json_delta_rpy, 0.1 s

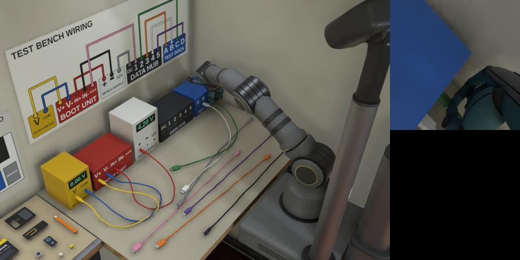R 569 -251 35, 4 4 -100, 5 -100 -4, 0, tips 15 34 90, 16 45 92, 6 37 54. Base. Camera -228 942 995, 48 -64 -61, -79 -61 2

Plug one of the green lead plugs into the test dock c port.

{"arm": {"thumb": {"thumb_x": 0.0, "thumb_y": -5.1, "thumb_z": 2.0}, "index": {"index_x": -1.0, "index_y": 5.0, "index_z": 2.0}}}
